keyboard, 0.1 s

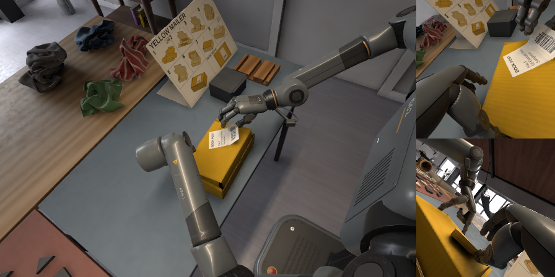R 7 659 487, -61 79 -6, -79 -61 -8, 28, tips 17 23 124, 25 68 124, 6 67 124, -13 40 67. L -132 718 391, 30 95 -9, 18 -15 -97, 68, tips 17 11 122, 29 -103 124, 6 -44 75, -13 -40 67. Base. Camera 794, -8 83 55, 100 10 0

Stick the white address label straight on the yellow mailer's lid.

R> d1 f1 x4 index 0 -2 0 middle 0 -2 0 L> x4
